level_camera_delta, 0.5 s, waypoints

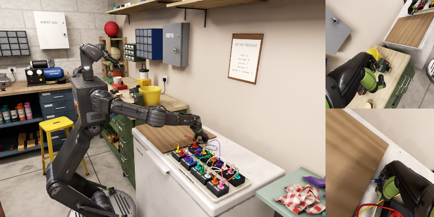R 224 681 1176, -18 98 2, 85 14 51, 0, tips 18 37 106, 19 56 108, 6 43 74, -10 40 66, -21 39 59. L -395 313 1712, -1 100 1, -100 -1 1, 11, tips 18 -28 106, 17 -66 108, 6 -43 74, -10 -40 66, -21 -39 59. Base. Camera 686, 0 34 94, 100 0 0

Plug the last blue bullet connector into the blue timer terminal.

R500500500500500500500t500500500i500500500m500500500r500500500l500500500 L501500500500500500501t500500500i500500500m499500501r500500500l499500500 B500500500
